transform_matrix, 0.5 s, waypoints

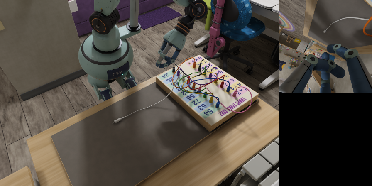R 366 45 199, 1 -71 -70, 100 2 0, 19, tips 0 29 102, 10 6 147, -11 6 147. Base. Camera 948 -387 780, -61 34 -72, 54 84 -7
matrix: -0.015 1.000 0.010 0.366 0.702 0.018 -0.712 0.045 -0.712 -0.003 -0.702 0.199; gripper: 0.019; thumb: 0.000 0.029 0.102; index: 0.010 0.006 0.147; middle: -0.011 0.006 0.147
base: 0.000 0.000 0.000

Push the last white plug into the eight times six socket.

matrix: -0.546 0.838 0.007 0.371 0.577 0.383 -0.721 -0.044 -0.607 -0.389 -0.693 0.198; index: 0.011 0.006 0.146; middle: -0.010 0.006 0.147
